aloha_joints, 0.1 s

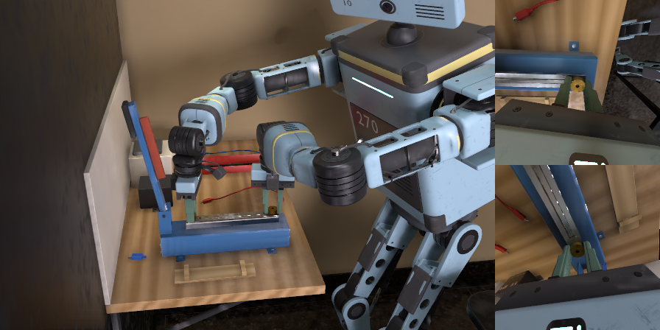R joints 95 20 -88 69 -100 84 -105, 575 -126 101, 0 0 -100, 44 90 0, 24. L joints 95 2 -96 96 -103 86 -21, 366 -70 101, 0 0 -100, -90 44 0, 24. Torso joints 473. Base. Camera 875 1023 811, -33 -84 -44, -93 38 -1
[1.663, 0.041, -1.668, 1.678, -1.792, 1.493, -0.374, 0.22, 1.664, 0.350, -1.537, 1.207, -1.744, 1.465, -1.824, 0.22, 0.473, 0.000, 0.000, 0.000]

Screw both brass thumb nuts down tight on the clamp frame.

[1.691, 0.037, -1.697, 1.677, -1.769, 1.464, -0.841, 0.00, 1.651, 0.349, -1.513, 1.201, -1.761, 1.479, -1.358, 0.00, 0.473, 0.000, 0.000, 0.000]
